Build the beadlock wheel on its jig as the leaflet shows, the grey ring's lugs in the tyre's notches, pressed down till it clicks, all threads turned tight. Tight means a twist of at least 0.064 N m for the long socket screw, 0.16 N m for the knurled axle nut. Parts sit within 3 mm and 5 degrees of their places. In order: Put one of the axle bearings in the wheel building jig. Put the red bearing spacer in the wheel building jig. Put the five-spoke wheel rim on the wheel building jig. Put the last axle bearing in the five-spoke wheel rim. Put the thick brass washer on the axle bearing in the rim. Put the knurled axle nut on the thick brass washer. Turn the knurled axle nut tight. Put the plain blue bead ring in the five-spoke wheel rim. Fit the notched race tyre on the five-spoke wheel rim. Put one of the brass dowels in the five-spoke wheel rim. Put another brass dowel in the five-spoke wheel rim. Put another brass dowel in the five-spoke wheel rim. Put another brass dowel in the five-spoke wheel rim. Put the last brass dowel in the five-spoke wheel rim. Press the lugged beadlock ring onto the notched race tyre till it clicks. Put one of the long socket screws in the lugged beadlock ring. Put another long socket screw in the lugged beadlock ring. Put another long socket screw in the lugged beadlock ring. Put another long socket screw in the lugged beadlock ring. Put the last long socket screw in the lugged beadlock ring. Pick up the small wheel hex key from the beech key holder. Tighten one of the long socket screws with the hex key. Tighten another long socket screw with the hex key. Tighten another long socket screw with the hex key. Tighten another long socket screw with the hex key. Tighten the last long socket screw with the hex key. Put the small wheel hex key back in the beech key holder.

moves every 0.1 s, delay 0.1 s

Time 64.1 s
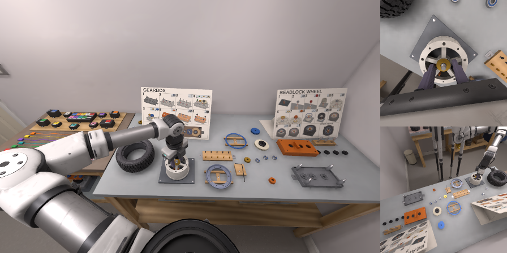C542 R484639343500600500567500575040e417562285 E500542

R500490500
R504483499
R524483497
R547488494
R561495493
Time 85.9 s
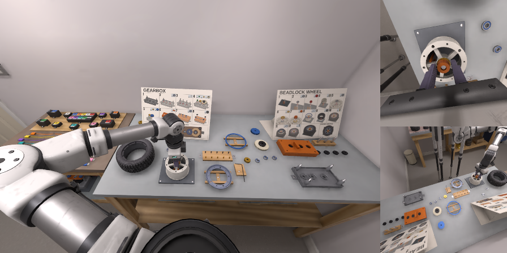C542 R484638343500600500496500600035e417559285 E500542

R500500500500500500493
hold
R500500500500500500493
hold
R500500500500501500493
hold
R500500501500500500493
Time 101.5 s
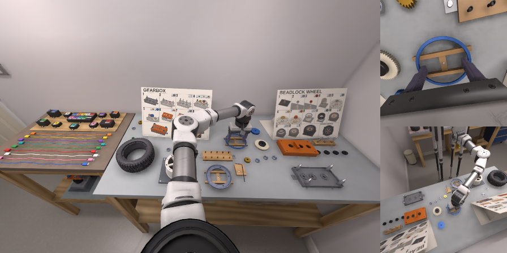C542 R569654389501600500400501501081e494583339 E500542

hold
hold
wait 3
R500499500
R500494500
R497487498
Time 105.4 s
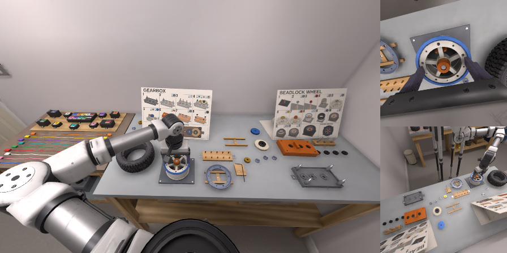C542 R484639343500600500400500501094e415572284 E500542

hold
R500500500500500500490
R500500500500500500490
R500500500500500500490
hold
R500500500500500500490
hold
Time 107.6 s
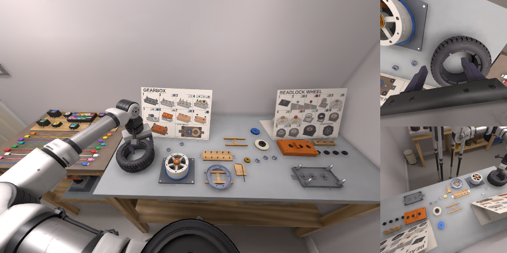C542 R440631358501600500412500452080e411570272 E500542

R464502511500491500500
R485508505500496500500
R498508502
hold
hold
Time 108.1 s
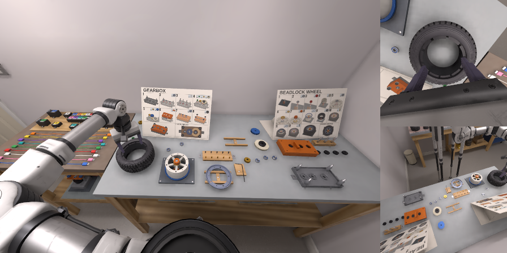C542 R428633362501600499419500442080e411571273 E500542

R501506500500494501500
R501512501500488500500
R501514502500486500500
R500514501500487500500
R501514500500492500500
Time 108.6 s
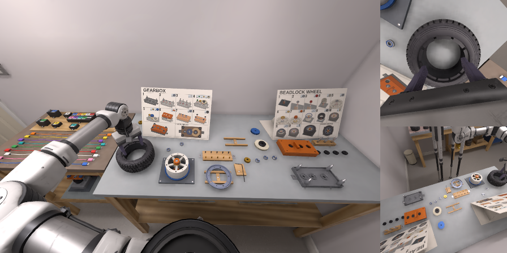C542 R428638362500600499429500430080e411573274 E500542

R500514500
R500509500
hold
hold
hold
R500500500500500500530
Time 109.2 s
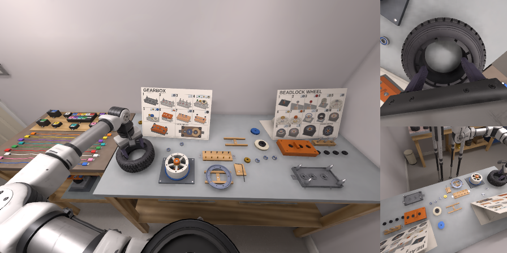C542 R428642362500600499432500426080e411575274 E500542

R500501500
hold
hold
hold
hold
hold
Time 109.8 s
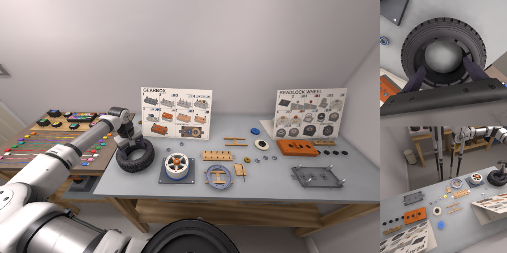C542 R428643362500600499432500426090e411576274 E500542

hold
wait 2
R500493500500499500500
R502484499
R513470496
R525461492500499500500
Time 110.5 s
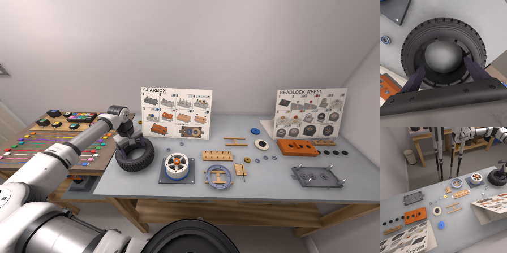C542 R429640362500600499433500426093e411574274 E500542

R531457490
R532460489
R537469488500499500500
R542480486
R546490485
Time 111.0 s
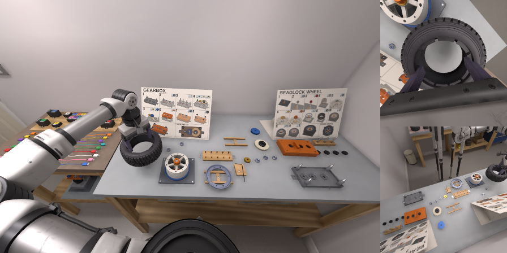C542 R445620356500600500434500425093e412563272 E500542

R549497484
R551500483500499500500
R551500483
R551500484
R547501485500500499500
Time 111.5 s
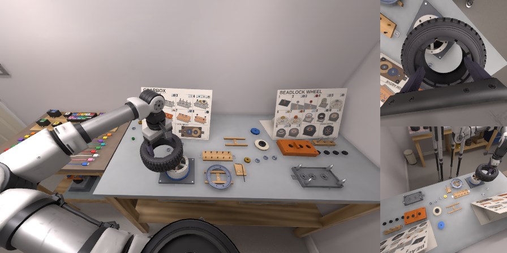C542 R471618347500600500435499424094e414559277 E500542

R530506490
R510512496
R500516500
R499515500
R500508500
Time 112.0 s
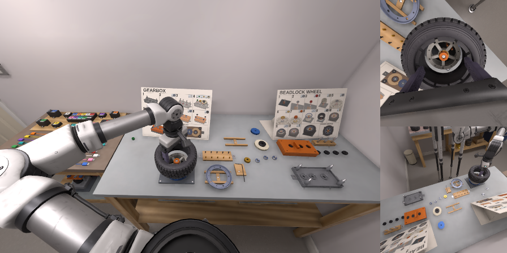C542 R484623343500600500436500424094e416559282 E500542

hold
R500499500
hold
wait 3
R497499497504499497500
R495500495507499495500
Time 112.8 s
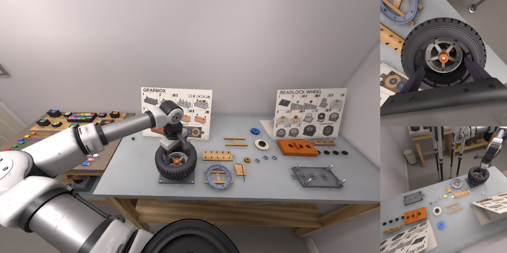C542 R484625343500600500435500424094e416560283 E500542

R496502495505500496500
R499503499
R502503503
R503501505
R503500503
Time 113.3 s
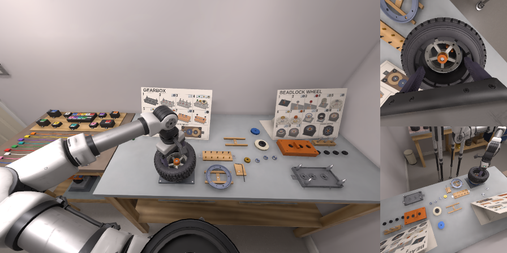C542 R483627342506600506436508424094e413564276 E500542

R502501502499500501500
R502503502498500502500
R501504502497500503500
R501502501498500502500
hold
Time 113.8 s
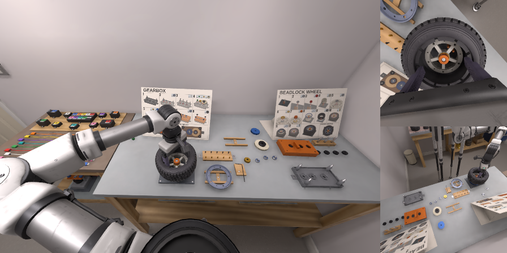C542 R483628343502600502436503423094e415563281 E500542

hold
R500501500499501500500
R500503500498502501500
R500503500499505501500
R500502500500508501500
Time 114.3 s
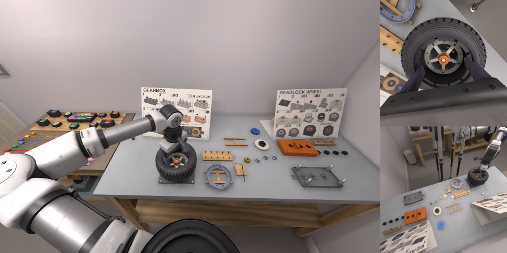C542 R484629343501600500435500424094e416563283 E500542

R500501500500509500500
R500501500500509500500
R500500500500509500500
R500500500500509500500
R500500500500508500500
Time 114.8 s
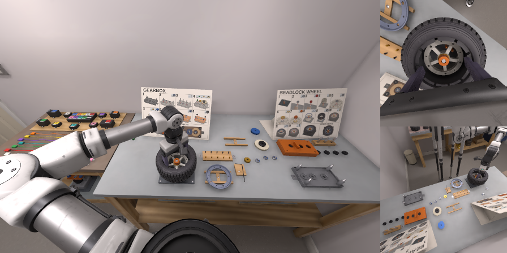C542 R484631343500600500423500436094e416564283 E500542

R500501500500507500500
R500500500500504500500
hold
hold
hold
R500511500
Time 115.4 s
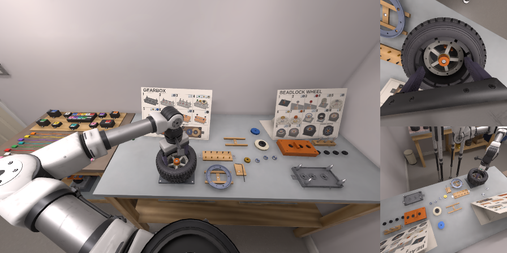C542 R484631343500600500417500444094e416565284 E500542

R500522500
R500520500
R500511500
R500504500
hold
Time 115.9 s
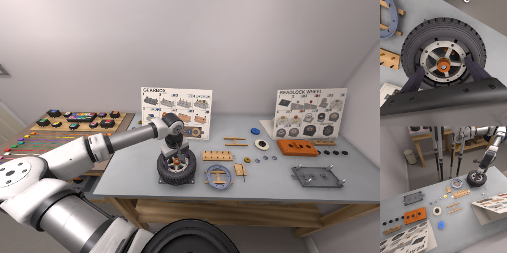C542 R484639343500600499417500444094e415568284 E500542

hold
hold
R500500500500500500490
R500500500500500500490
R500500500500500500490
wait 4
R500500500500500500460
R500500500500500500460
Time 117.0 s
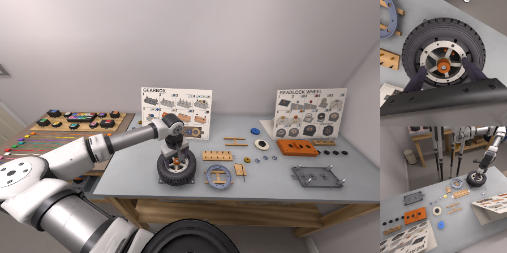C542 R484639343500600500417500444084e415568285 E500542

R500500500500500500460
R500500500500500500460
R500500500500500500460
R500500500500500500470
hold
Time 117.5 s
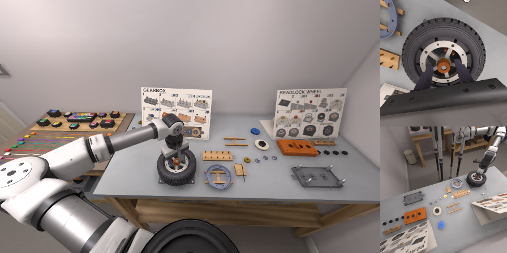C542 R484639343500600500417500444044e415568285 E500542

hold
hold
R500499500
R500491500500505500500
R501482500500512500500
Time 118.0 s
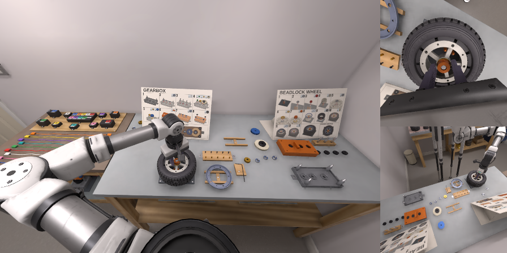C542 R484638343500600499417500444035e416568285 E500542

R516482507500516500500
R535489517500517500500
R548496524500517500500
R552500525500516500500
R550506523500516500500
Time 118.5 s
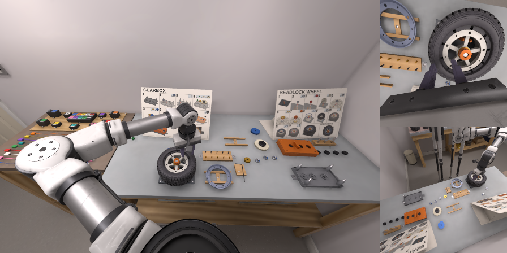C542 R499632350500600499404500471035e422566297 E500542

R546513522500516500500
R539526519501517500500
R532538516501516500500
R520534510501511499500e515524516
R507520504
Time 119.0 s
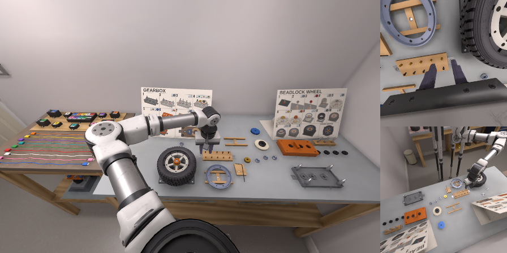C542 R520645360500600499400500500035e440572318 E500542

R500507500
R499501499500500500500
R500500500
hold
R500500500500500500482
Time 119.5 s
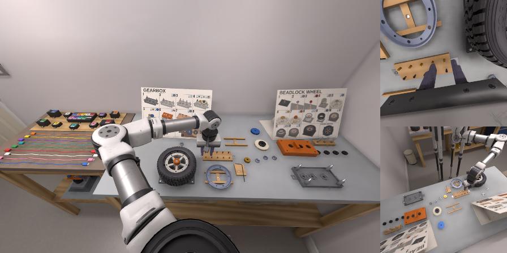C542 R521648360500600500400500502035e441576320 E500542

hold
hold
hold
hold
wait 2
R499505500
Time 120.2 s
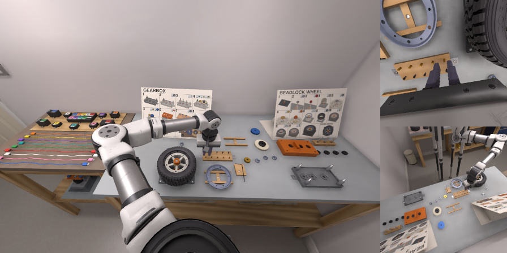C542 R521648360500600500400500502017e441576320 E500542

R498511499
R498513499
R500512499
R500508500
R500503500
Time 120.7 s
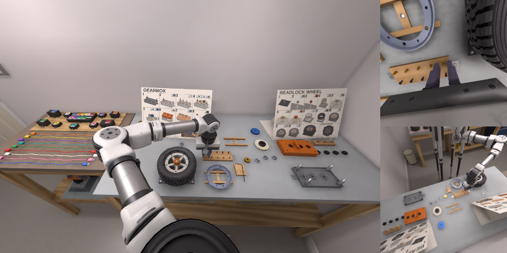C542 R521653360500600500400500502017e441578320 E500542

hold
hold
R500500500500500500482
hold
hold
hold
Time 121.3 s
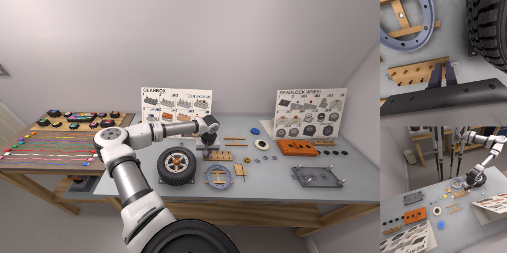C542 R521654360500600500400500502005e441579320 E500542

hold
hold
R500497500500502500500
R500491500500509500500
R496481499500515500500
R488467497500516500500
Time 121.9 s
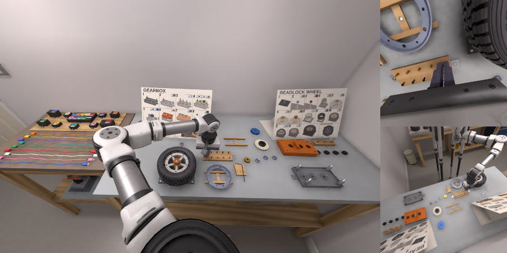C542 R521651360500600500401500511004e441578319 E500542

R480457494500516500500
R476455493500517500500
R471462492500517500500
R463476490499517500500
R457490489499517501500
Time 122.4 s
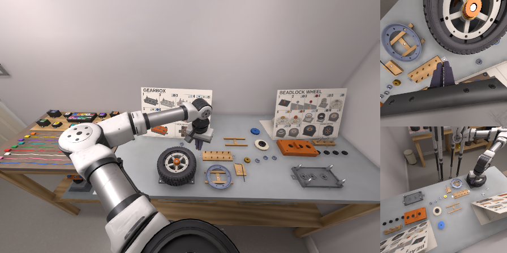C542 R508631357501600500409500541004e432567310 E500542

R456500489500517501500
R464508490500514500500
R480514495500508500500
R494515499
R500509500
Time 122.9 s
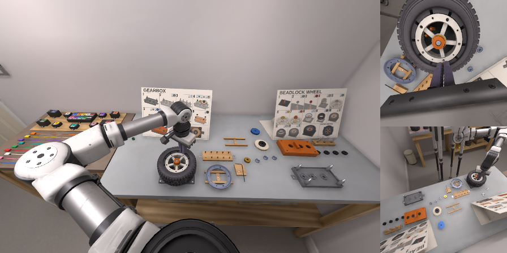C542 R491633353500600500421500561004e421569295 E500542

R501503500
hold
hold
R500501500
R500502500
R500503500
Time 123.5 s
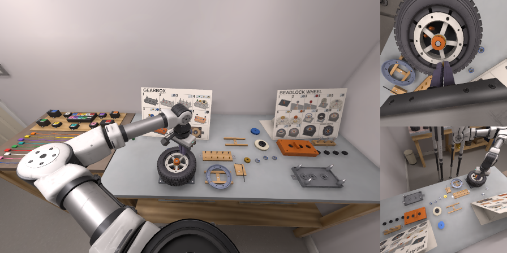C542 R491635353500600500421500561004e421570296 E500542

R500504500
R500504500
R500503500
R500503500
hold
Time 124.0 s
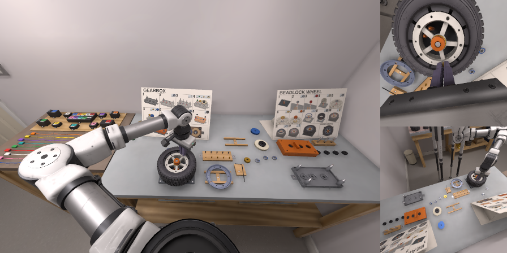C542 R491636353500600500421500561004e421571296 E500542

hold
R500506500
R500510500
R500514500
R500516500
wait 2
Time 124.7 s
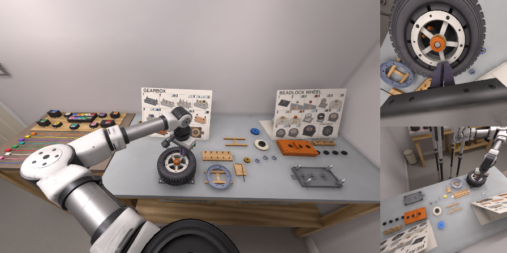C542 R491638353500600501421500561004e421572297 E500542

R500504500
R500498500
R500497500
R500496500
hold
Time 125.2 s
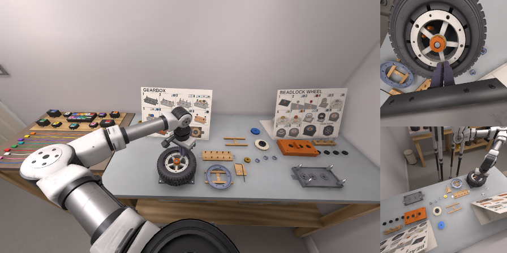C542 R491638353500600500421500561004e421571296 E500542

hold
R500497500500500500514
hold
hold
hold
hold
